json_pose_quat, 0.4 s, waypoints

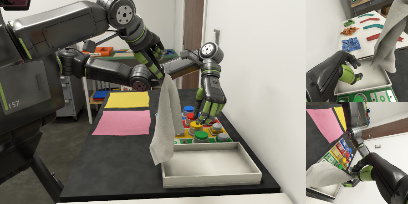R 511 162 330, 46 30 -84, -54 84 0, 0, tips 14 39 126, 25 49 125, 7 52 127, -10 41 60, -21 41 54. L 607 249 175, -26 -20 -94, -69 72 4, 22, tips 15 -29 124, 23 -66 126, 6 -65 125, -10 -40 66, -21 -39 59. Base. Camera 804 -361 494, -48 79 -38, 86 51 -2
{"right": {"position": [0.511, 0.162, 0.330], "rotation": [0.275, -0.267, 0.920, 0.081], "gripper": 0.000, "thumb": [0.014, 0.039, 0.126], "index": [0.025, 0.049, 0.125], "middle": [0.007, 0.052, 0.127], "ring": [-0.010, 0.041, 0.060], "little": [-0.021, 0.041, 0.054]}, "left": {"position": [0.607, 0.249, 0.175], "rotation": [0.162, 0.369, -0.914, 0.043], "gripper": 0.022, "thumb": [0.015, -0.029, 0.124], "index": [0.023, -0.066, 0.126], "middle": [0.006, -0.065, 0.125], "ring": [-0.010, -0.040, 0.066], "little": [-0.021, -0.039, 0.059]}, "base": [0.000, 0.000, 0.000]}

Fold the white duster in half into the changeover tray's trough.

{"right": {"position": [0.492, 0.156, 0.334], "rotation": [0.270, -0.269, 0.921, 0.079], "thumb": [0.015, 0.049, 0.123], "index": [0.023, 0.044, 0.123], "middle": [0.007, 0.047, 0.124], "ring": [-0.010, 0.042, 0.059]}, "left": {"position": [0.580, 0.227, 0.185], "rotation": [0.265, 0.391, -0.878, 0.072], "index": [0.024, -0.066, 0.125], "middle": [0.007, -0.065, 0.125], "ring": [-0.010, -0.041, 0.066], "little": [-0.021, -0.039, 0.060]}, "base": [-0.001, 0.000, 0.000]}
